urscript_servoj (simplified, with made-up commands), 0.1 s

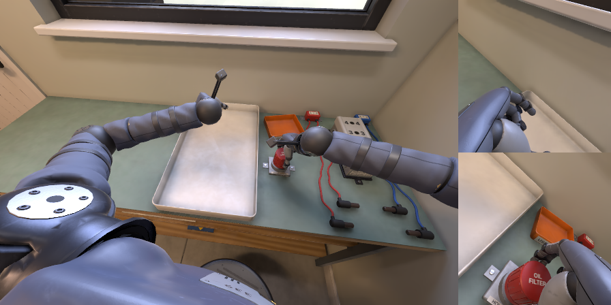R joints 85 21 -102 97 49 -58 67, 557 22 76, 0 0 -100, 91 41 0, 66, tips 15 6 124, 24 87 125, 6 88 126, -10 40 66, -22 39 59. L joints 48 54 -55 114 8 -90 145, 618 329 175, 77 -13 -62, -17 -99 0, 39, tips 15 -10 124, 15 -84 125, 6 -43 74, -10 -40 67, -22 -39 60. Torso joints 716. Base. Head 26 51. Camera 118 33 582, 56 28 -78, 44 -90 0
right: servoj([1.4774, 0.3631, -1.7751, 1.6942, 0.8514, -1.0172, 1.1652])
right: rq_move(79)
right: set_thumb([0.015, 0.006, 0.124])
right: set_index([0.024, 0.087, 0.125])
right: set_middle([0.006, 0.088, 0.126])
right: set_ring([-0.010, 0.040, 0.066])
right: set_little([-0.022, 0.039, 0.059])
left: servoj([0.8461, 0.9412, -0.9679, 1.9887, 0.1452, -1.5684, 2.5301])
left: rq_move(151)
left: set_thumb([0.015, -0.010, 0.124])
left: set_index([0.015, -0.084, 0.125])
left: set_middle([0.006, -0.043, 0.074])
left: set_ring([-0.010, -0.040, 0.067])
left: set_little([-0.022, -0.039, 0.060])
set_torso([0.716])
set_base([0.000, 0.000, 0.0000])
set_head([0.4562, 0.8927])

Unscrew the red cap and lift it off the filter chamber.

right: servoj([1.4561, 0.2499, -1.7410, 1.6615, 0.7808, -1.3566, 1.5955])
right: rq_move(80)
right: set_index([0.024, 0.088, 0.125])
right: set_ring([-0.010, 0.040, 0.065])
right: set_little([-0.021, 0.039, 0.058])
left: servoj([0.8530, 0.9425, -0.9642, 1.9923, 0.1525, -1.5738, 2.5244])
left: rq_move(150)
left: set_thumb([0.015, -0.009, 0.124])
left: set_index([0.016, -0.085, 0.125])
left: set_little([-0.021, -0.039, 0.060])
set_torso([0.712])
set_base([0.000, 0.000, -0.0003])
